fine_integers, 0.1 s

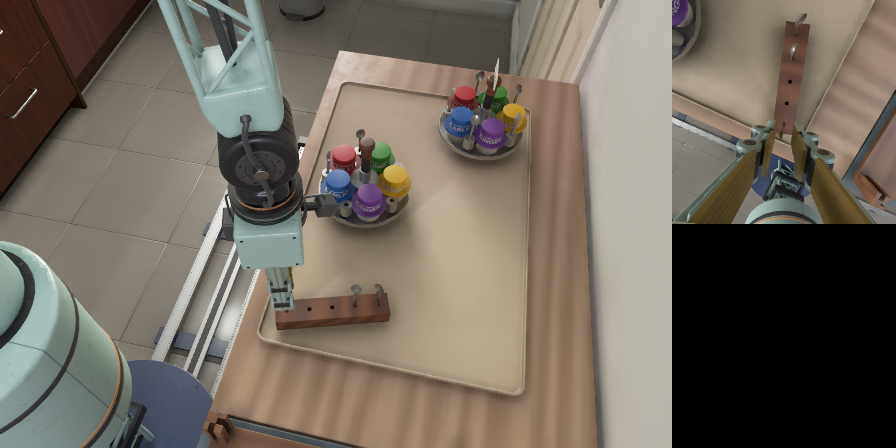R 199 -413 929, 0 0 -100, -95 -31 0, 25. Camera -180 -590 1684, 57 13 -81, 23 -97 0
19899,-41252,92932,25423,-18430,7,2472

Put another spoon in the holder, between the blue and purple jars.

19901,-41255,92953,25414,-18425,28,168
